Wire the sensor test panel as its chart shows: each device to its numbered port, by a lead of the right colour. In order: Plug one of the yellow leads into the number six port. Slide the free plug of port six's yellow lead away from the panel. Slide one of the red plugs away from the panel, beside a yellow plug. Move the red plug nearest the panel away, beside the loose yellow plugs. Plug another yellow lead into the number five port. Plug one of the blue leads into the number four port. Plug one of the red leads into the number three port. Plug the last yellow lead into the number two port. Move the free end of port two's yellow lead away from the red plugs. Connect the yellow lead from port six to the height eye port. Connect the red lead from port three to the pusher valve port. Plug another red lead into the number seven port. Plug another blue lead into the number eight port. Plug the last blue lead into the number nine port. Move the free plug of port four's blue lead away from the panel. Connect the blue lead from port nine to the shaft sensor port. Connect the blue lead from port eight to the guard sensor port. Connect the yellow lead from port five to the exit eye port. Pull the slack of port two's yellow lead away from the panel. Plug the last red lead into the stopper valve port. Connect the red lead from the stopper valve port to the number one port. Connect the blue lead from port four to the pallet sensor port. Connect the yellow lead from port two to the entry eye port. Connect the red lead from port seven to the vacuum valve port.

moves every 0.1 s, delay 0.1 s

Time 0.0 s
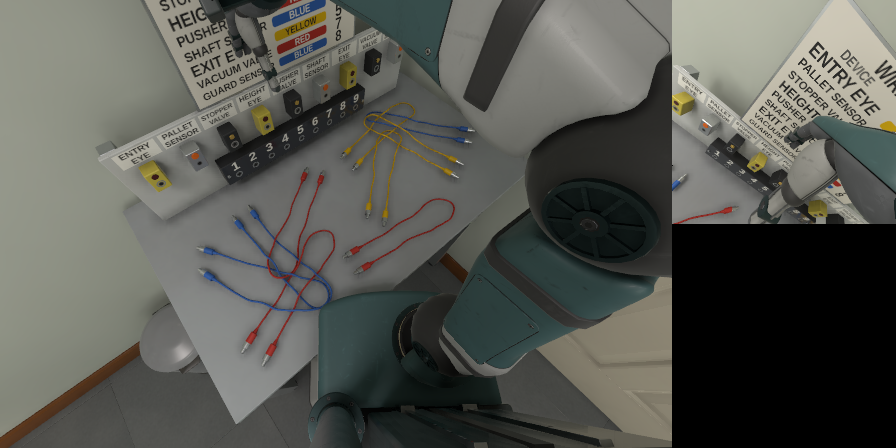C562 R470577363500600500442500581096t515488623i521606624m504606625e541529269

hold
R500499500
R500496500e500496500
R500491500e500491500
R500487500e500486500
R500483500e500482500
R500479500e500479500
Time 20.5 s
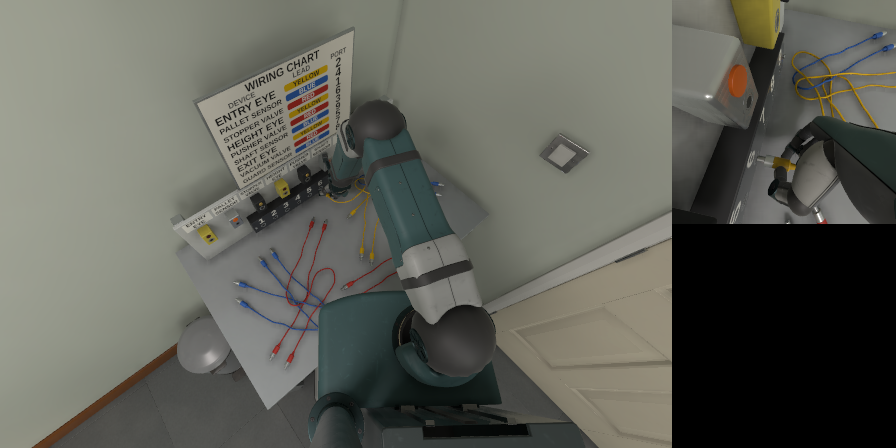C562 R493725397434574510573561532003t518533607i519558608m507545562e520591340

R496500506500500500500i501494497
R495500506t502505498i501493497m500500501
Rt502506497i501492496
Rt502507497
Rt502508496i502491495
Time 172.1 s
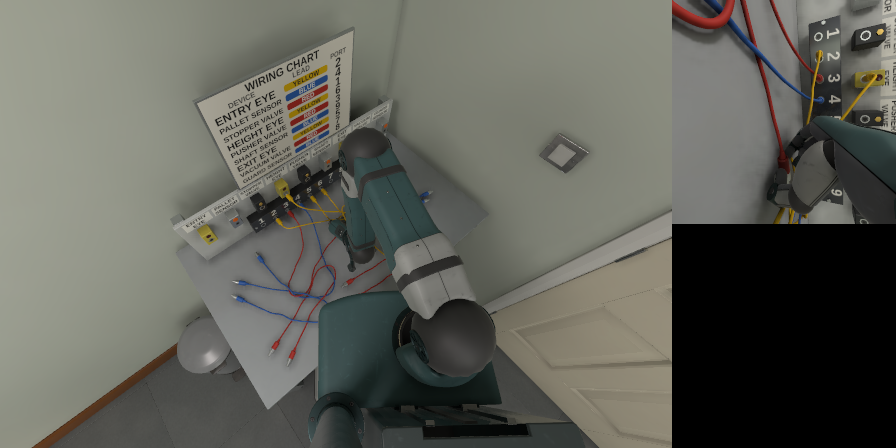C562 R512737370530578555415495553007t516531606i518562608m507543574e517608342

R500501500t501503500i500495500
Rt501500500i500499500
Rt501504498i501495497m500500498
Rt502509496i502491495m500500497
R500501499t502510496i502490495m500500497
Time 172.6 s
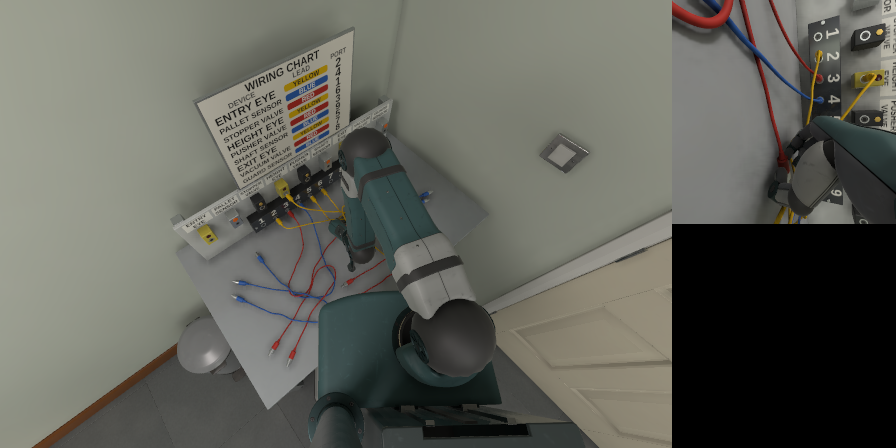C562 R511737370530578556415495553004t517532606i518559608m507543573e517608342

R499500498m500500497
R496500494500499500500m500500497
R494500490500497500500t502510495i502490495m500500497
R492500486500496500500t502509496m500500497
R490499484500496500500t502508496i501491496m500500497
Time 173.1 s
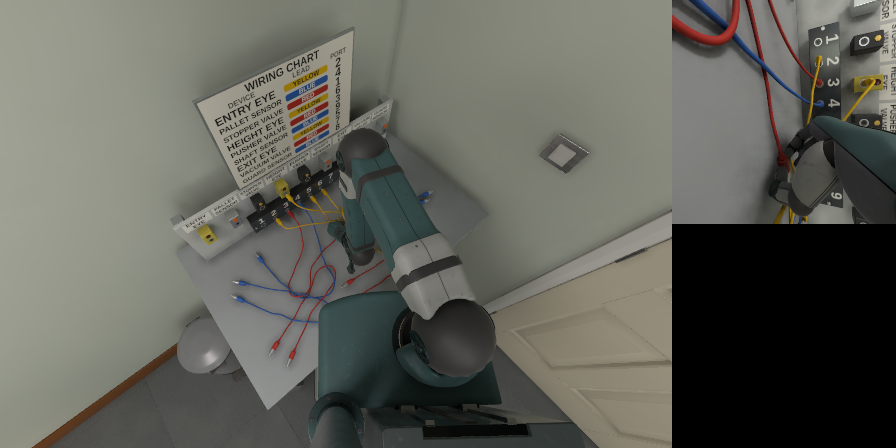C562 R510737368529578556414495551002t517533606i519558608m507543568e516608342

R490497484500496500500t501504498i500494498m500500497
R491494485500496500500i500495498m500500497
R493488486500497500500m500501498
R494483489500497500500
R496483491500498500500m500501499
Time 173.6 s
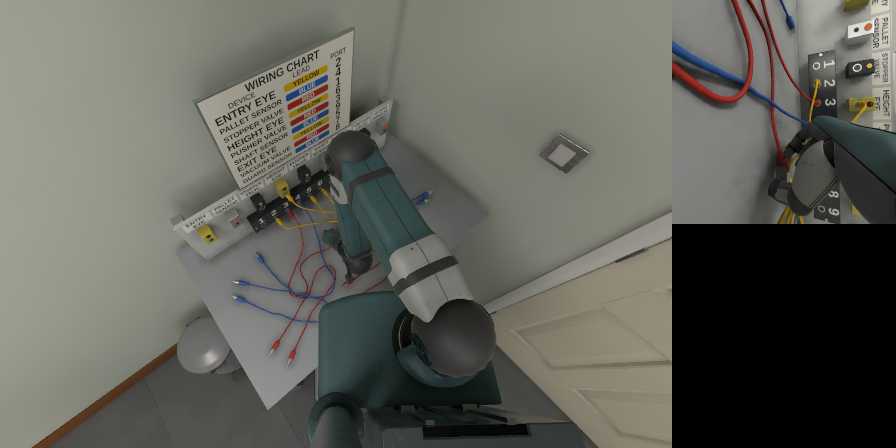C562 R506735360525578558411495546003t518533607i519558608m507544564e510606339

R498484494
R499490497
hold
hold
R499490504500495493500
